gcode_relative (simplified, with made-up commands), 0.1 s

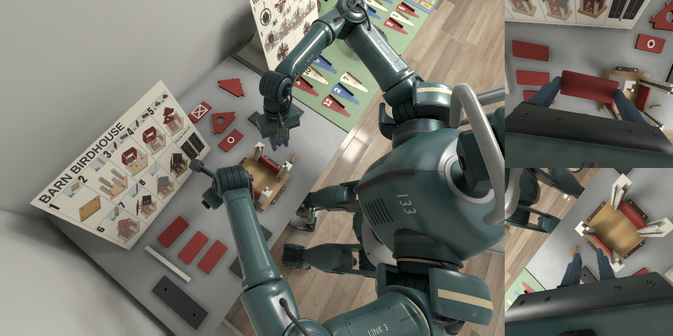R 371 -118 170, -29 19 -94, 83 54 -14, 28. L 507 63 154, 17 -16 -97, -52 -85 5, 96. Base. Camera 443 250 819, -1 -38 -92, -97 -21 10

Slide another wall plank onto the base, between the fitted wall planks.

T1 G91 G1 X0.9 Y0.4 Z2.0 A0.0 B2.3 C-3.4 S27.8
T2 G91 G1 X-18.5 Y-6.8 Z9.1 A-1.5 B-2.4 C-1.0 S85.6
